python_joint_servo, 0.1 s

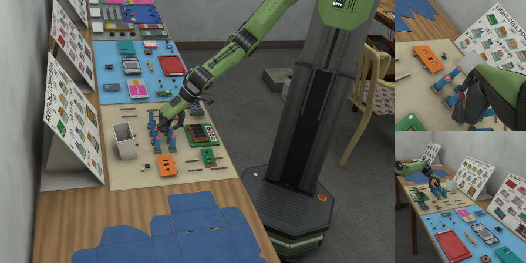R joints 20 25 65 -57 31, 557 -440 52, -6 -8 -99, 81 -58 0, 12, tips 17 28 107, 17 66 108, 7 44 74, -10 41 66. Torso joints 829. Base. Camera 1647 34 922, -77 -26 -59, -39 92 10
arm.servo_j([0.341, 0.436, 1.137, -0.988, 0.542])
arm.gripper.move(0.012)
arm.move_thumb(0.017, 0.028, 0.107)
arm.move_index(0.017, 0.066, 0.108)
arm.move_middle(0.007, 0.044, 0.074)
arm.move_ring(-0.010, 0.041, 0.066)
torso.move(0.829)
base.move(0.000, 0.000, 0.000)

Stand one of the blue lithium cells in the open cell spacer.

arm.servo_j([0.341, 0.436, 1.138, -0.989, 0.542])
arm.gripper.move(0.006)
arm.move_thumb(0.017, 0.033, 0.107)
arm.move_index(0.018, 0.062, 0.108)
arm.move_ring(-0.010, 0.041, 0.065)
